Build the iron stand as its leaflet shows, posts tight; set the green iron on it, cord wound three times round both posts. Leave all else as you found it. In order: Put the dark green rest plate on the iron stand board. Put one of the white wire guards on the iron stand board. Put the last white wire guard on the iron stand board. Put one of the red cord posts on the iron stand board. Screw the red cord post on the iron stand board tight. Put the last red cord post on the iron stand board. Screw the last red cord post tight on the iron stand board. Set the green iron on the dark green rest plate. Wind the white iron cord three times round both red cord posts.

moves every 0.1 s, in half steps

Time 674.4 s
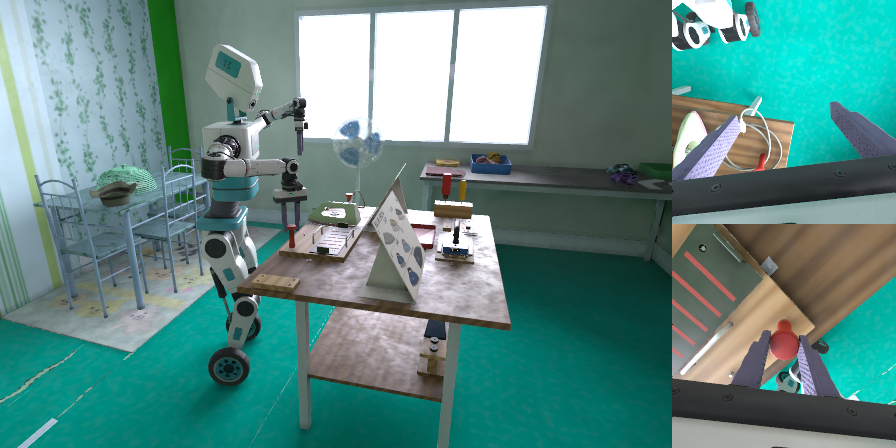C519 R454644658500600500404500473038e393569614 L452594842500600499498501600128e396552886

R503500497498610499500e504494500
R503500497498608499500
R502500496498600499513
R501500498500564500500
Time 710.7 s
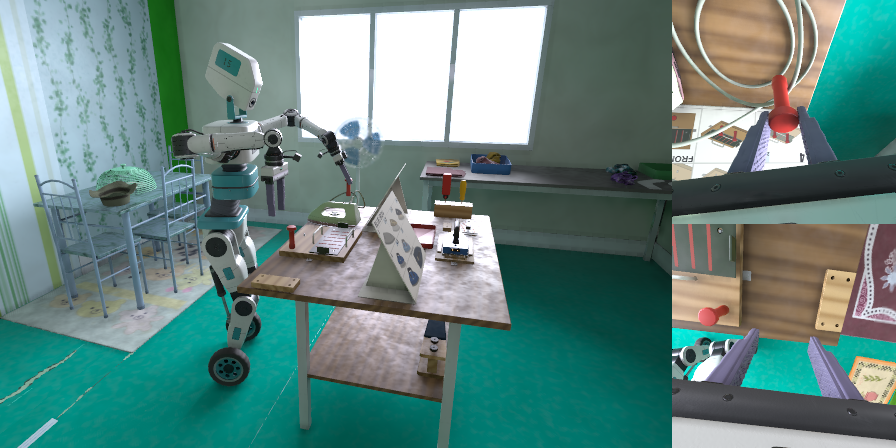C519 R445613618500600501469501405070e370551615 L521630811544590499501500600038e439547860

L463436459502514501500
L448460443502518501500e489472500
L437482432499522502500e492478499
L432496428499524502500e497486497
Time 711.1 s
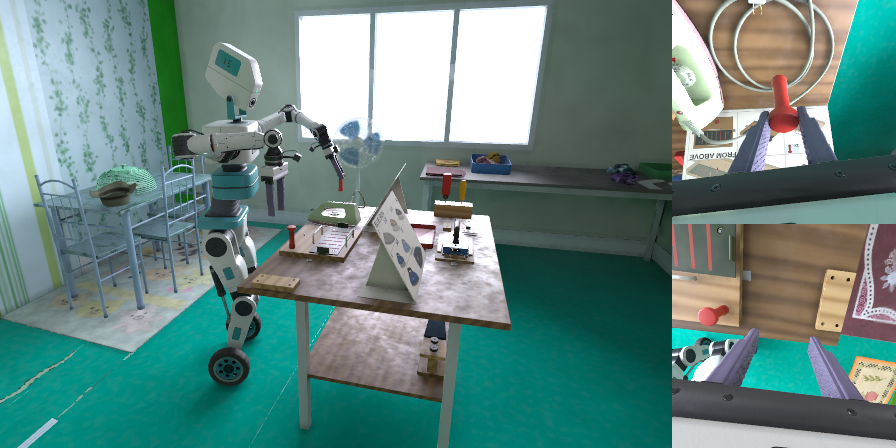C519 R445613618500600501469501405070e370551615 L508620797543590493516500599038e436541860

L430500425499526502500e501490492
L427502420499526502500e507492488
L428502418499526502500e512490481
L433502418500526500500e516486472
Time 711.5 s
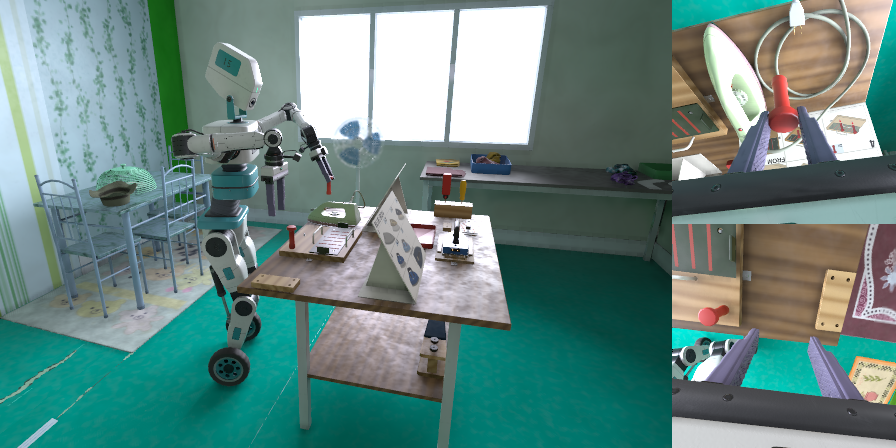C519 R445613618500600501469501405070e370551615 L492620780541590485536499593038e437539857

L439502414500528500500e522488464
L443502409499526502500e528490453
L446502406499526502500e531490446
L454502403499526502500e533492438
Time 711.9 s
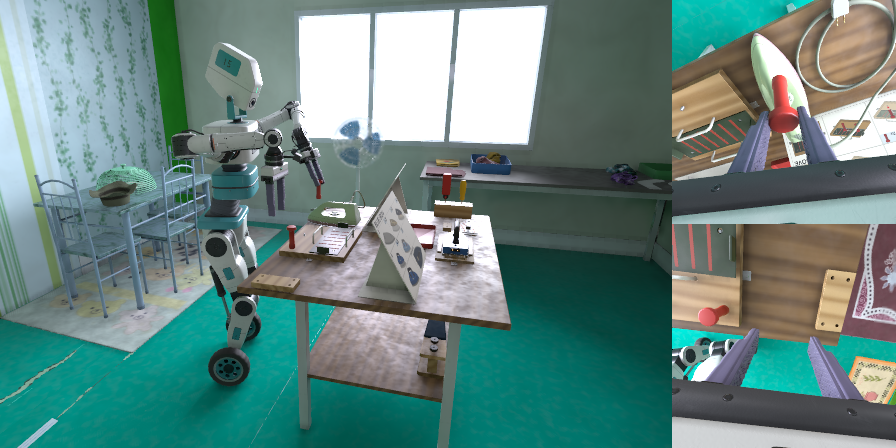C519 R445612619500600501469501405070e370551615 L480621759537590477554499584038e443536847

L459502401498526499500e531496431
L466502399498524499500e529500425
L472502397500524500500e529504421
L477502395499524502500e525508419
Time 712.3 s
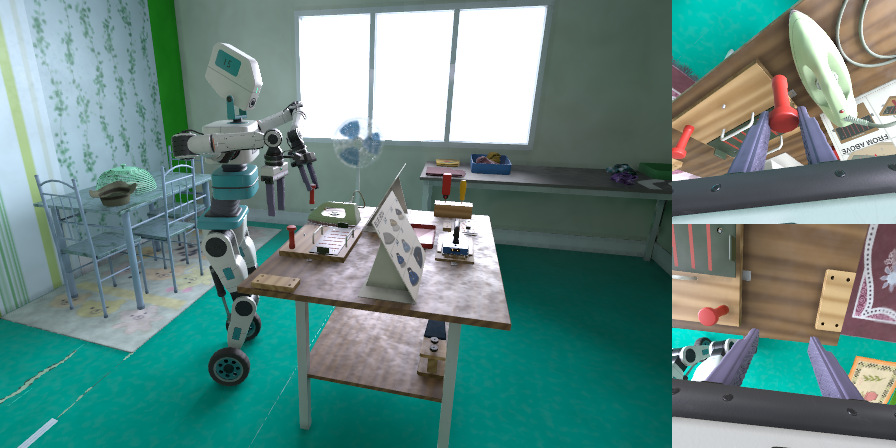C519 R445612618500600500469500405070e370551615 L473621740532590472567499575038e450536829

L481504396497524501500e519510419
L482504397498524499500
L483502395498524499500
L482504397498522499500
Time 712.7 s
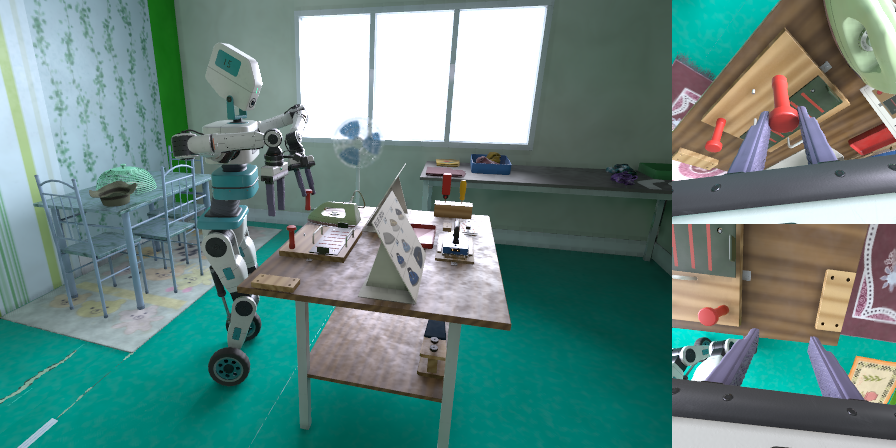C519 R445612618500600500469500405070e370552615 L469622714525590466580500559038e454539811

L483508402498520499500
L486520410498520499500
L488538421498518499500
L491558444498512499500
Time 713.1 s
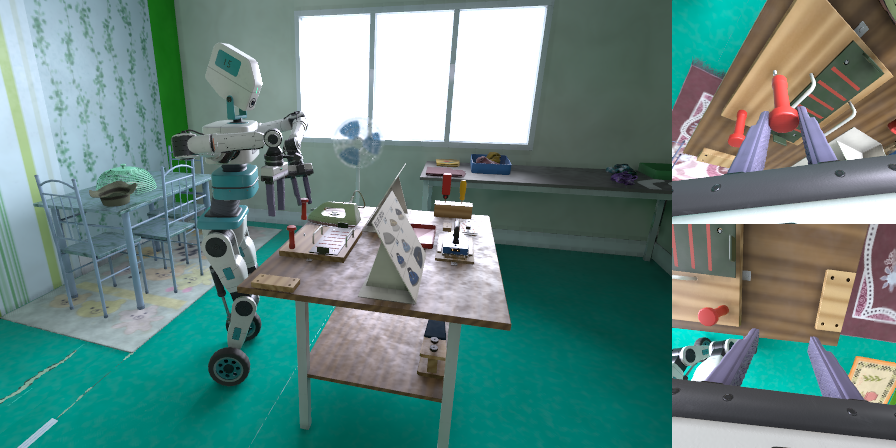C519 R445613618500600500469500405070e370552615 L466627696521590463587500549038e454546794

L496568468499506497500
L499556487499504497500
L501536498
L501516503
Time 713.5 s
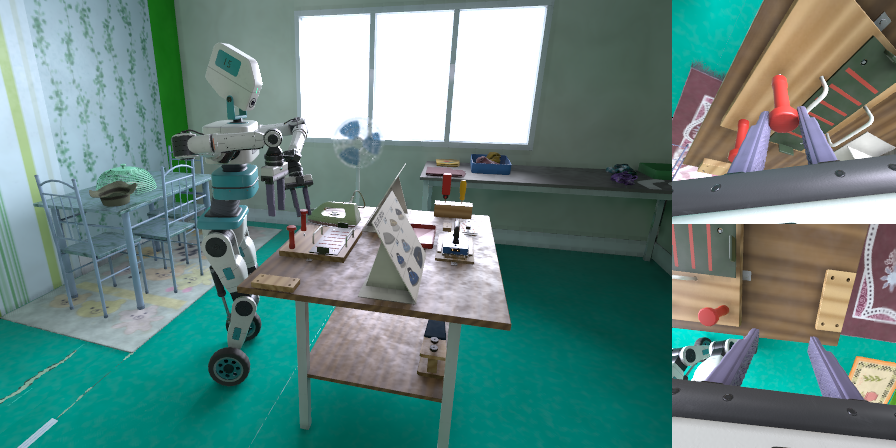C519 R445613619500600501469501405070e370552615 L465639692520590461589499545038e454553788

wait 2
L500500500
hold
L502506496
L503514493
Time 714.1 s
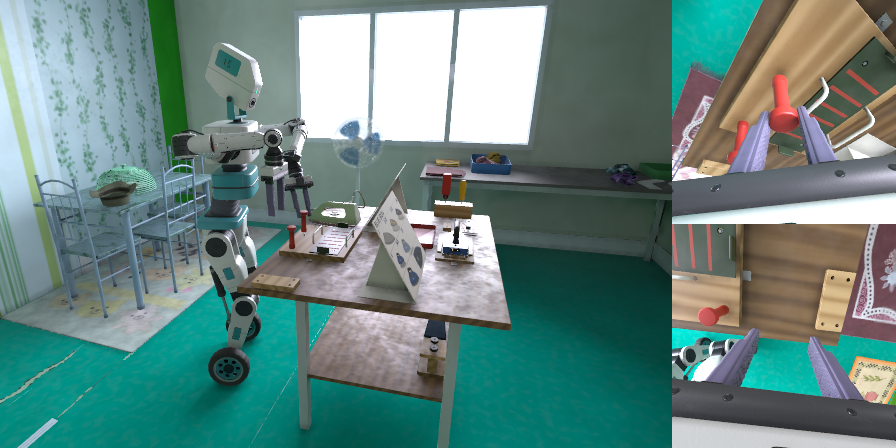C519 R445612618500600501469501405070e370552615 L465640692520590462589499546038e454554788

L503516493
L504514495
L503514499
L500512500
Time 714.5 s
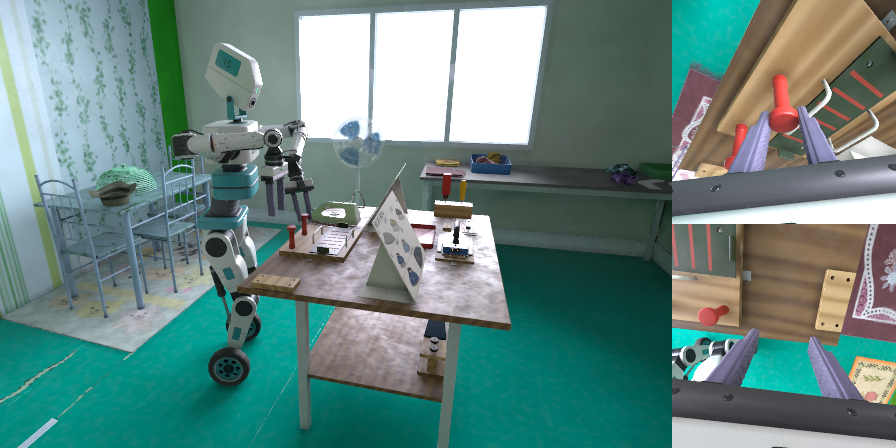C519 R445612618500600501469501405070e370551615 L466644691520590462589499545038e454556787

L500508500
hold
hold
L500500500
hold
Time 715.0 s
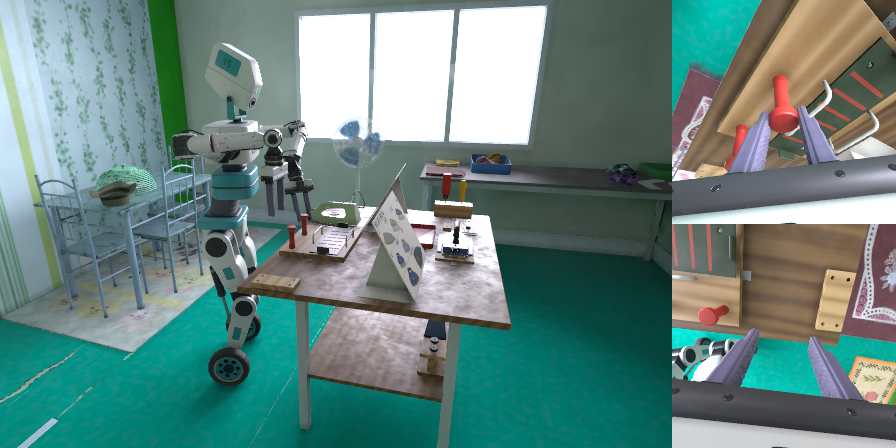C519 R445613619500600501469501405070e370552615 L466644691520590462589499546038e454556787

hold
hold
L501500498500500500527
hold
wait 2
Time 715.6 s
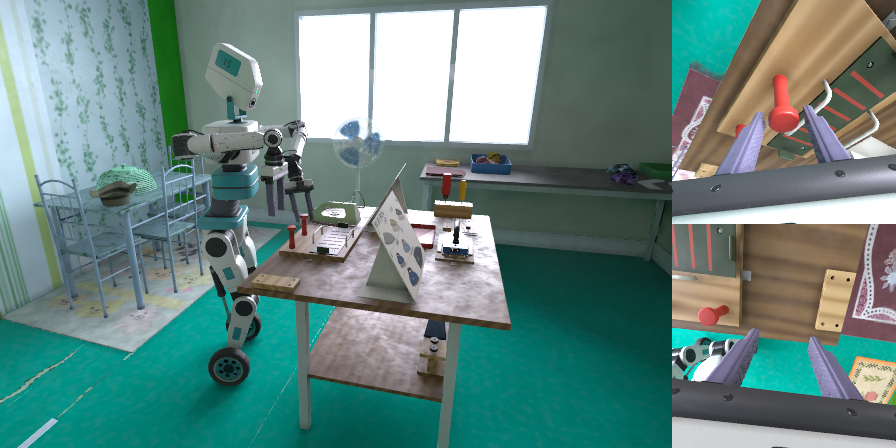C519 R445613618500600501469501405070e370552615 L466644691520590462589499546065e454556787

hold
hold
L499496502
L498486504
L499468508
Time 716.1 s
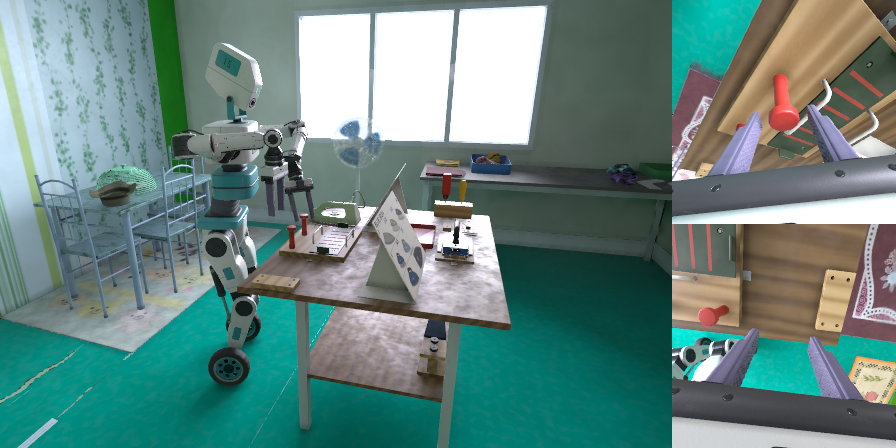C519 R445613618500600501469501405070e370552615 L466643691520590462589499545065e454556787

L495442513
L491422520499498502500
L492420536501492503500
L493432553505484504500
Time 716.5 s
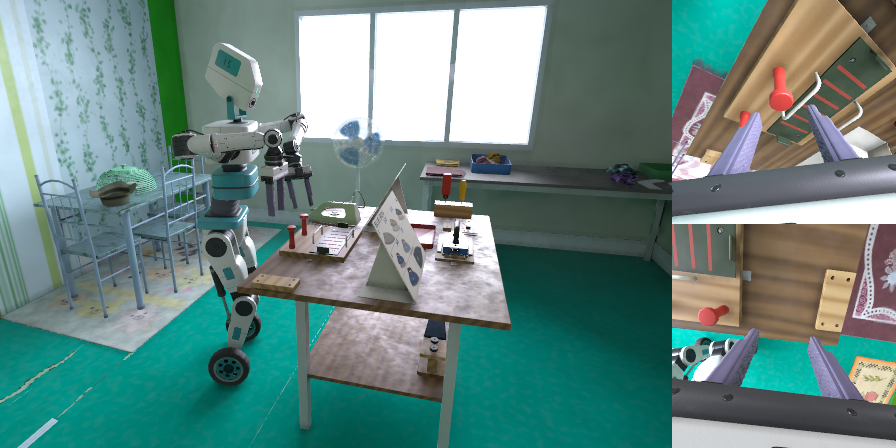C519 R445613618500600501469501405070e370552615 L464627696521590462588500548065e454546794

L494452571506474507500
L495472589507466509500
L497486610510458513500
L498494623511450515500e490464570
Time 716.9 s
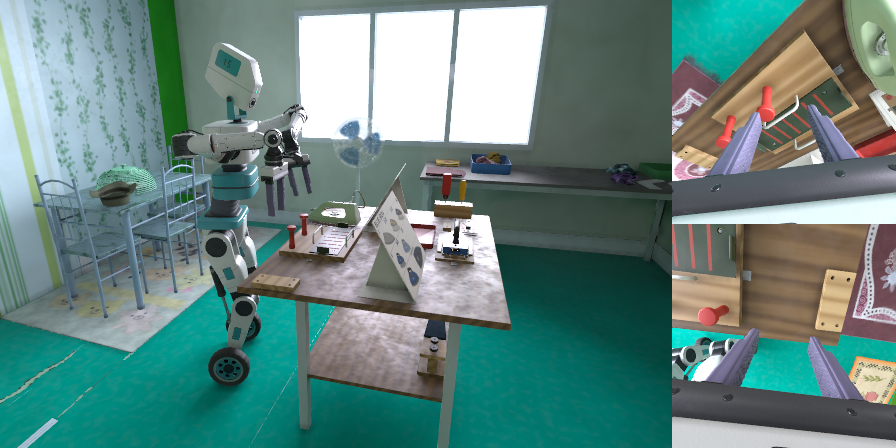C519 R445613618500600501469501405070e370552615 L463620712523593470576502565065e453538806

L498496629511444515500
R499500502500498500495 L499496632509438515487
R501502507500490500500 L502498629506430518500
R505502515500478500500 L507500618501426518500
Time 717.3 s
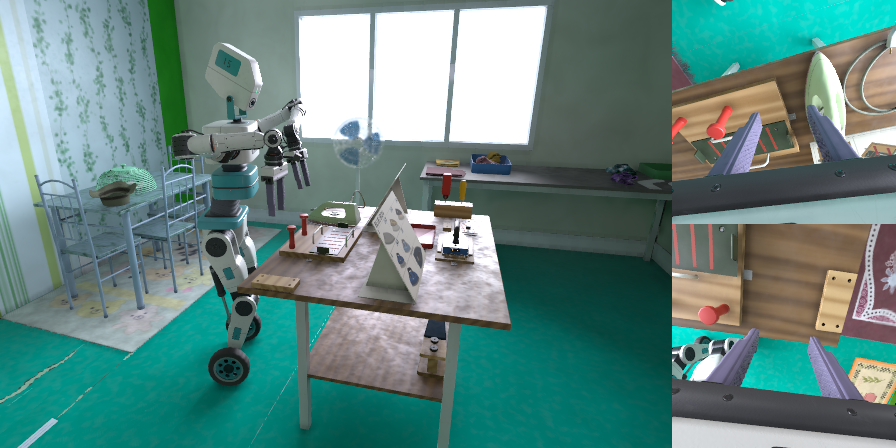C519 R445613619500600501472501404065e370551615 L463618743521597487534505594065e450532824

R509504525500462500500 L511502602498426514500e478492573
R509506534500450500500 L513502588495428513500e476494562
R511506541500442500500 L517502574493428512500e477496555
R512506544500438500500 L519504564491428511500
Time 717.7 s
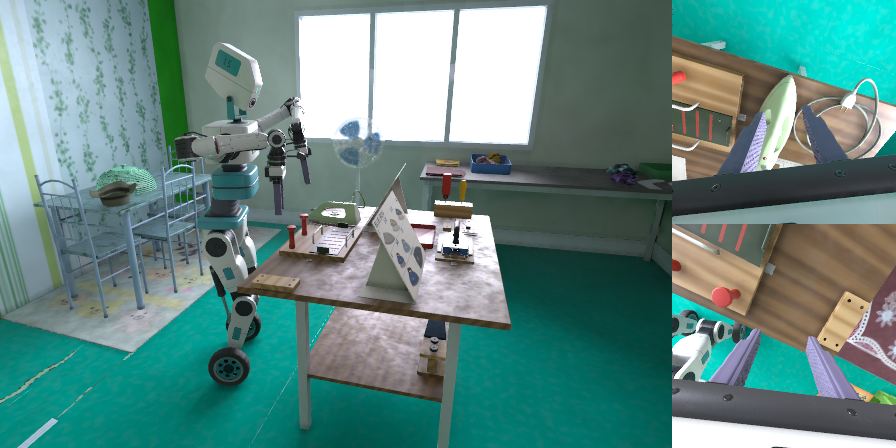C519 R447614626500600501508501400065e373554614 L466618763516598493479511597052e445531839

R511508546500436500500 L522504557490430509500
R511508546500436500500 L522504555490430509500
R511506546500436500500 L520504556492428510500
R512508544500436500500 L520504556492428510500e477504538
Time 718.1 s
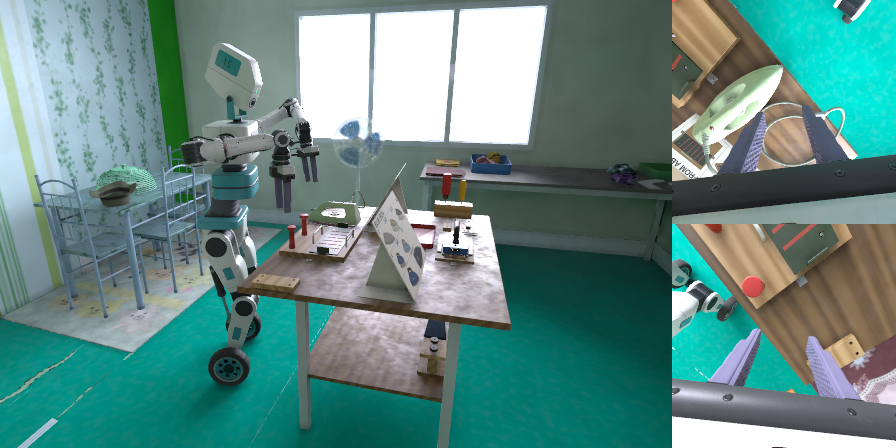C519 R450615637500600500554500416065e379558613 L471619775512599493430514570052e440533849

R512508544500436500500 L521502554492430510500e476504537
R511506546502436501500 L521502554491430511500e476506536
R511506546502436501500 L522504555491430511500e477508534
R512508544500436500500 L521504554491430511500e478508532
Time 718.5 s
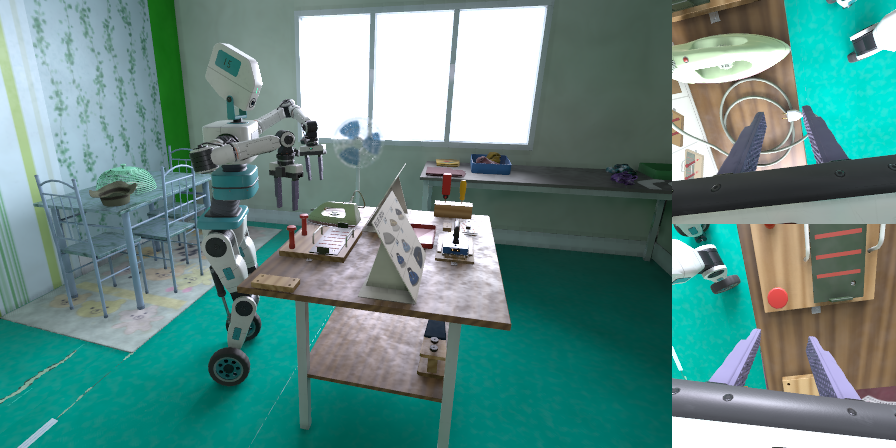C519 R452617647500600501588501452065e387563613 L475620788508599491403510523052e435535857

R512508544500436500500 L520502552492432510500
R511506546500436500500 L520502550493436506500
R512506544500436500500 L522504551494442500500
R512508544502436501500 L525502549496448490500
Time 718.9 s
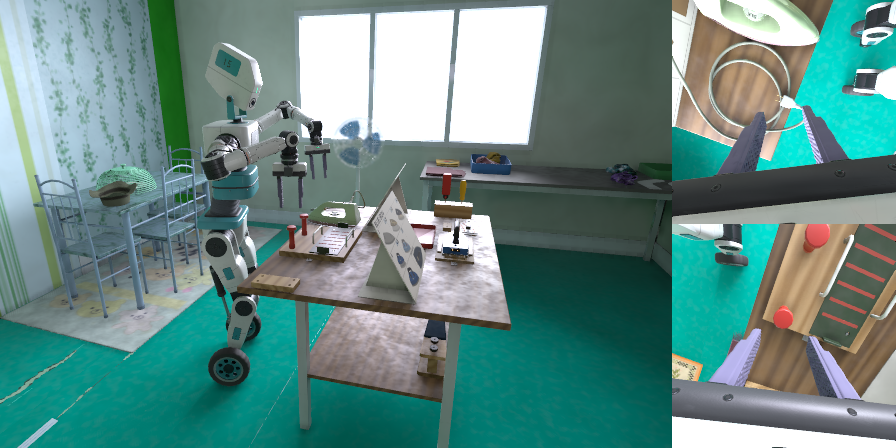C519 R454618655500600500600500494065e396570614 L479620797507599489402505479052e429537865

R511508546502438501500 L523502544500456478500
R511508546500438500500 L524500541503462471500e471514529
R512506544500436500500 L526500541504462469500e474518526
R512506544500436500500e541514515 L525500543504460469500e479524524
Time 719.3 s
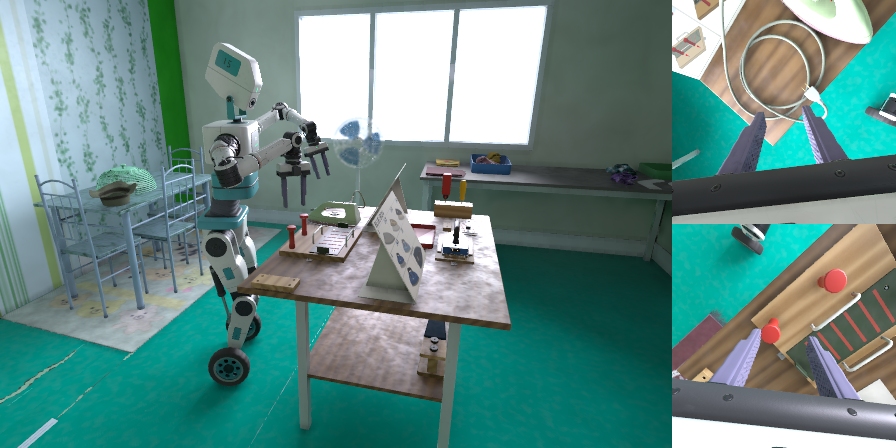C519 R457620665499600500591501542065e406577617 L485621807527596494417520448052e423539871

R511508546501436498500e540502514 L523498542504458469500e488524519
R512512553501438498500e544504519 L523498544502456470500e490514513
R518524566502442501500e557508528 L523498544500456474500
R523534575502452501500e560510532 L522498546499454476500
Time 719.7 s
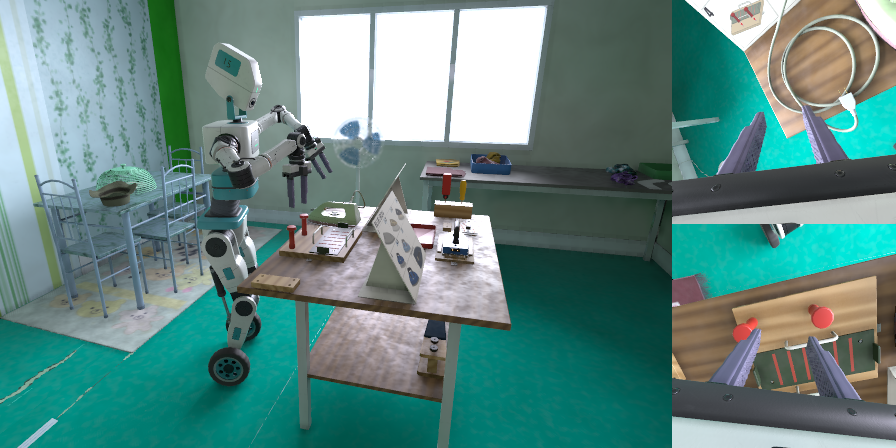C519 R460623679499600500556500583065e417578622 L490620818549587510448538423052e420543874

R521540574500472500500e559512536 L520498545497452477500
R517538563501488498500 L516500546493450480500
R512528544501496498500 L514500545493450482500
R507518525 L516500544492448484500
